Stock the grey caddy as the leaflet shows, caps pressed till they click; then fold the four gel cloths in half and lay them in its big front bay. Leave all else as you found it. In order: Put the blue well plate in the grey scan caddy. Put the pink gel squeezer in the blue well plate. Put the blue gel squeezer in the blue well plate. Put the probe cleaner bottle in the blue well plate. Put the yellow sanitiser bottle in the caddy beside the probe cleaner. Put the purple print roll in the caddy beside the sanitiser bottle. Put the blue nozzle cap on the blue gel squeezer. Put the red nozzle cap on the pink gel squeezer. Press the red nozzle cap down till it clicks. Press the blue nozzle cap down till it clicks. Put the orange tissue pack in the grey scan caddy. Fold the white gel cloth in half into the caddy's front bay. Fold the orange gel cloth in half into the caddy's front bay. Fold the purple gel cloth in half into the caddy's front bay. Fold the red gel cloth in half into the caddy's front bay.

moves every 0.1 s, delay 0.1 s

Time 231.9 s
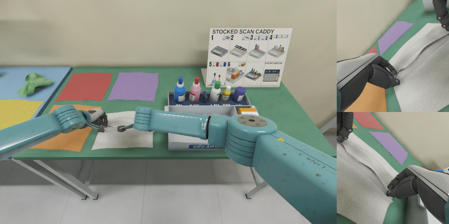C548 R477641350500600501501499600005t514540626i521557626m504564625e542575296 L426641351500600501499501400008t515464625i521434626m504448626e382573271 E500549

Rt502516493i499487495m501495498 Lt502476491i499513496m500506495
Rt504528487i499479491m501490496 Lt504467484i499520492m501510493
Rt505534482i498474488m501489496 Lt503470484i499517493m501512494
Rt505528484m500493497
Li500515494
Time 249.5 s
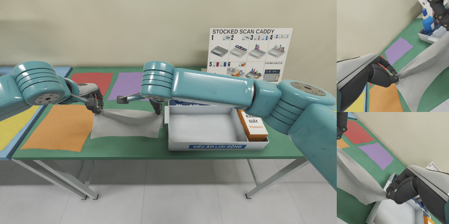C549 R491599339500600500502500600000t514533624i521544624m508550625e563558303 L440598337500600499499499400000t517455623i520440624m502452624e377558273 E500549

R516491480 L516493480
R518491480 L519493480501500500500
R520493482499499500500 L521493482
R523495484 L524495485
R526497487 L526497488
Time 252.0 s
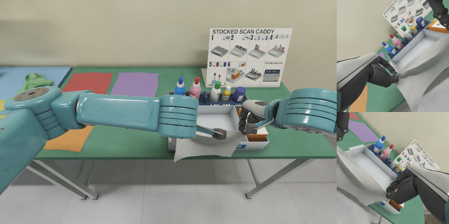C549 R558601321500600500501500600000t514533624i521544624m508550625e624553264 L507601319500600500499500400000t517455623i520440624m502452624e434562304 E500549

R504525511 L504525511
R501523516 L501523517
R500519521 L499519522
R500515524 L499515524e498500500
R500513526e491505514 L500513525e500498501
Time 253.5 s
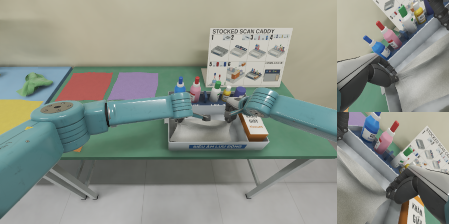C549 R561629354500600499501501600000t514533624i521544624m508550625e610565278 L510629352500600500499500400000t517455623i520440624m502452624e442569301 E500549

R500516515 L500515515e511501498
R500512510 L500512510
R500508507 L500507507
L500504503
hold
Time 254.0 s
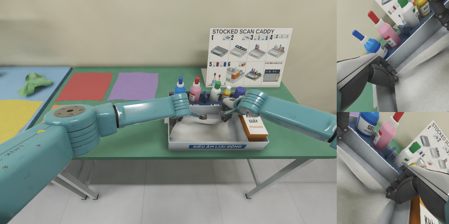C548 R561636361500600500501500600000t514533624i521544624m508550625e605569281 L510636359500600500499500400000t517455623i520440624m502452624e447570300 E500549

hold
hold
hold
hold
L500501502
hold
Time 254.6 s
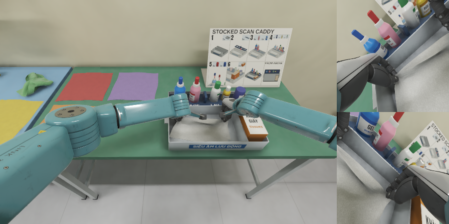C548 R561637361500600501501499600000t514533624i521544624m508550625e605569281 L510637360500600501499501400000t517455623i520440624m502452624e447571300 E500549

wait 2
R500500500
R501500497498500501500t505532487
R501499492t504525491i498490494m497495496
R500497489t502514497i500503501m496500499
R500493491t501499500i500515502m497510500
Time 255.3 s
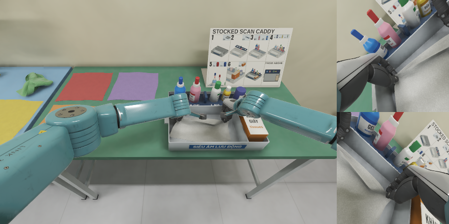C549 R561637359500600499501501600000t514534624i522545624m508551625e606569280 L510637360500600500499500400000t517455623i520440624m502452624e448571299 E500549

R500490495t501495501i500517502m498513501e505492499
R499488496t501491501i498517500m499512501
R498490494t501495500i499507499m499505500
R498494490t500499500i499501500
R498498488m500499500
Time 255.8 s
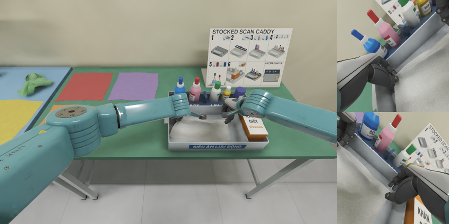C549 R561632356500600499501501600020t515530624i521565625m504564625e609566279 L510637360500600500499500400000t517455623i520440624m502452624e448571299 E500549

R497501487
R497502487
R497502488
R496503488
R497507490
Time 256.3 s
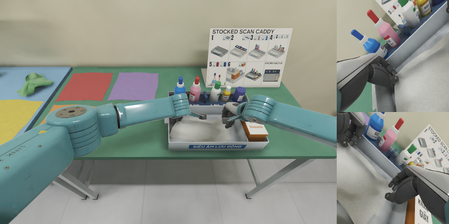C549 R559632349500600499501501600018t515530624i521563626m504564625e611567276 L510637360500600500499500400000t517455623i520440624m502452624e448571299 E500549

R498510493
R498510496
R499509498
R499507499
R499505499
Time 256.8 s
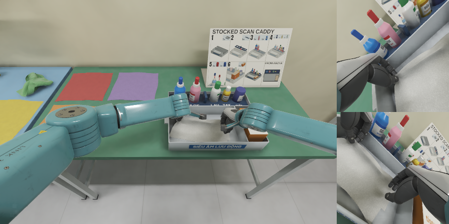C549 R558636346500600499501501600018t515530624i521563626m504564625e611569274 L510637360500600500499500400000t517455623i520440624m502452624e448571299 E500549

R500503499
hold
hold
hold
R500502500
R500504500
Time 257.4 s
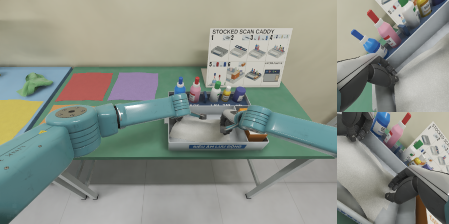C549 R558638345500600499501501600018t515530624i521563626m504564625e611570274 L510637360500600500499500400000t517455623i520440624m502452624e448571299 E500549

R500505500
R500503500
R500502500
hold
R500501500
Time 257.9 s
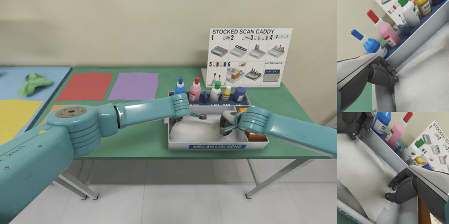C549 R558640345500600499501501600018t515530624i521563626m504564625e611571274 L510637360500600500499500400000t517455623i520440624m502452624e448571299 E500549

hold
R500501501
R501501503
R502501506
R503501508
R503501508i501500499
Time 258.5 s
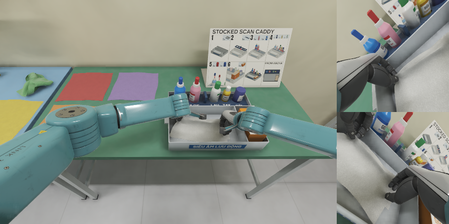C549 R559640347500600499501501600018t515530624i521563626m504563625e610571275 L510637360500600500499500400000t517455623i520440624m502452624e448571299 E500549

R503501508
R503501508
R502501508t501500500m501501500
R502501509
R503501509i500500501
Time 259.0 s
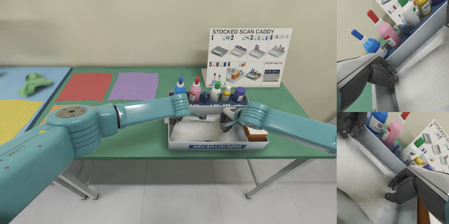C549 R560640351500600499501501600018t515530624i521563625m504563625e609571276 L510637360500600500499500400000t517455623i520440624m502452624e448571299 E500549

R503501508
R502501506
R502501504m499501501
hold
Ri499501500
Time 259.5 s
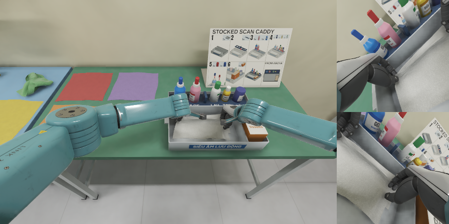C549 R561640354499600499501501600018t516530624i521563626m505563625e608570278 L510637360500600500499500400000t517455623i520440624m502452624e448571299 E500549

hold
Rt499500500
hold
R500499500t500501500i501500500m500499500
R500496499i501499500
R500493497
R499492494499500500500t501508498i500494498m500497499
R498492490497500499500t500501500i500499500m500499500
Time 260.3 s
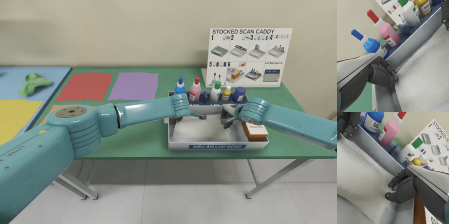C549 R561638354500600499501501600016t515531624i521562626m504562625e608570277 L510637360500600500499500400000t517455623i520440624m502452624e448571299 E500549

R498495487494500499500t500501500i500499500
R498498486492500500500t500506498i499496499m500498499
R497500485492500500500t500501500i500498500m500497500
R498500485493500500500t500504499i500497499m500498499
R498500485492500500500t499495502i500502501m500501501
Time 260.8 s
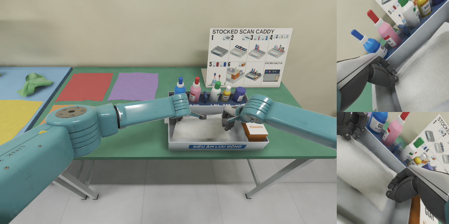C549 R560636347500599489501511599006t516537623i521557624m504560625e610568277 L510637360500600500499500400000t517455623i520440624m502452624e448571299 E500549

R498500485492500500500t500499501i500500501m500500501
R498501485492500500500t500506498i500496499m500498499
R498503487494500500500t500502500i500498500m500497500
R499506491496500500500t500506498i500496498m500498499
R499509494t500496502i500502501m500501501
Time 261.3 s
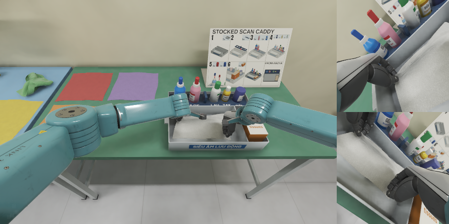C549 R559637339500597476501524597002t515539623i521555624m504558625e610567277 L510637360500600500499500400000t517455623i520440624m502452624e448571299 E500549

R500508497t500501500i500499500m500499500
R500505499t501508497i499495498m500497499
Rt500501500i500501500m501500500
Rt500497501i500503501m500500501
Rm500501501
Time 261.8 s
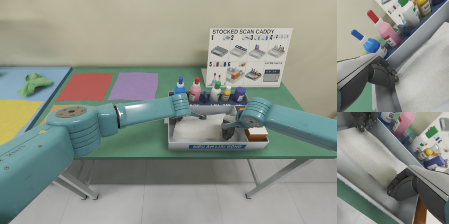C549 R559640337500597474501526597000t516542623i521554624m504556624e610569276 L510637360500600500499500400000t517455623i520440624m502452624e448571299 E500549

hold
hold
R500501500
R500503500
R500504500
R500504499
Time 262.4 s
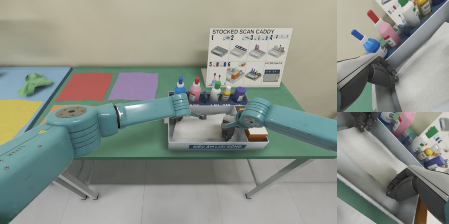C549 R559640337500597475501525597003t515538624i521555625m504556625e610569276 L510637360500600500499500400000t517455623i520440624m502452624e448571299 E500549

R500503499i501502501
hold
R500502499i501503502
hold
Ri500504502m500502501
hold
Ri500505501
Ri500506501
hold
R501502501
R502502503i501506502
R502502506
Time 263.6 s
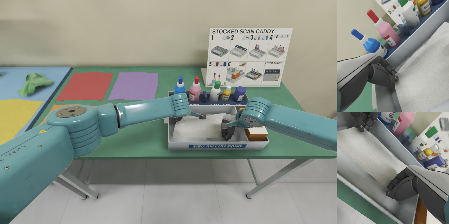C549 R559640338500597475501525597003t515538624i521555625m504557625e610569276 L510637360500600500499500400000t517455623i520440624m502452624e448571300 E500549

R502503506m499501500
R502503506
R502503506
R503503507i500507502
R503504506
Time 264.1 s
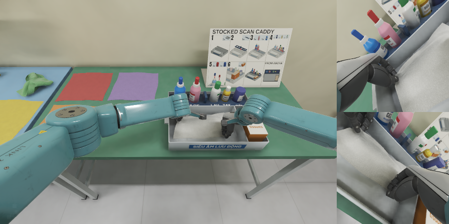C549 R559640341500597475501525597003t516538624i521555625m503557625e609569278 L510637360500600500499500400000t517455623i520440624m502452624e448571300 E500549

R502504505m501500501
R501503503
Ri501508502
hold
Rm500501500
R501504500i501508502
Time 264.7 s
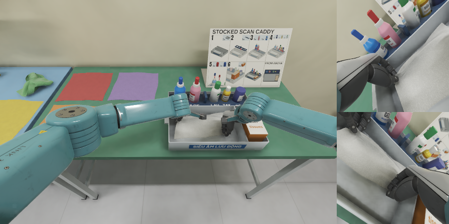C549 R560640343500597475501525597003t516538624i521556625m504556625e608569279 L510637360500600500499500400000t517455623i520440624m502452624e448571300 E500549

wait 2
R501502499 L500501500
R501500498t500498500i501509502m500502500 L500501499t501482491i500513496m502504497
R501499498i500509502 L500500497t499502499i500503500m502493500
R500497499i500508501 L500500496t498509501i501503501m501491501
R500495499 L500500497t497517502i500497501m501485501
R500494500i500503500 L500500498t497517502i500494501m501486501
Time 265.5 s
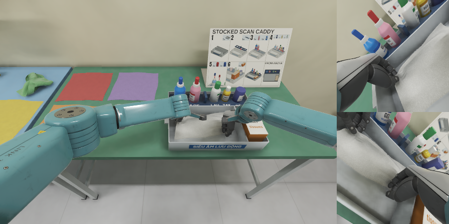C549 R560639342500597475501525597009t515536624i521563627m504558625e608568278 L510637359500600501499501400000t517458623i521441625m503446624e447571299 E500549

R500496500i500495499 L500500499t499509501i500495501m501493501
Ri500493499 Lt500502500i500498500m500498500
hold
hold
hold
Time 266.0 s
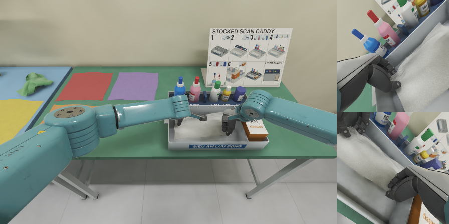C549 R560637342500597475501525597008t515536624i522560626m504558625e609568278 L510637358500600501499501400021t515471624i521436626m504436625e447571299 E500549

R500492501502500500500t500497501i500502500m500503500 L500493500t500501500i500499500
R500484501505500500500t500496501i500503500 L500484500t500502500i500497500m500496501
R499475502509501500500t500493500i500506500m500506500 L499475499t500503500m500495501
R497471503511500500500t500498500i500502500m500502500 L497470499499500500500m500497500
R496468505511500500500t500494500i500506500m500506500 L494468499t500504500i500496500m500497500
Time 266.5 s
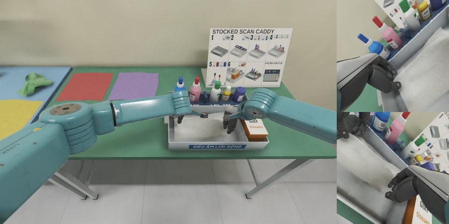C549 R560631343500598482502518598015t515532625i521562626m504562625e611566277 L510631358500600501499501400025t515473624i521433625m504432626e445569301 E500549

R493469506510500500500t500498500i500502500m500502500 L491470498500500500500t500502500i500498500m500499500e485484507
R486474506509500500500t500493500i500506500m500507500 L484475498t500504500i500496500m500497500
R479480506507500500500t500498500i500501500m500501500 L477480499
R472487506504500500500t500494500i500505500m500505500e486500515 L471488499
R469493506m500504500 L468495499
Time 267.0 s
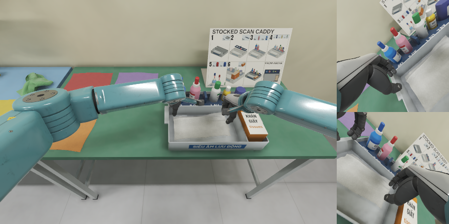C549 R554617347500600499502501600028t515525625i522568626m504569625e612564277 L503616357500600501499501400034t515477624i521429626m504429625e435562304 E500549

R468497505 L467498500
R467499505 L467499500
R467499505 L467499500
R467499505 L467499499e471496493
R467499504 L467499499e472495493
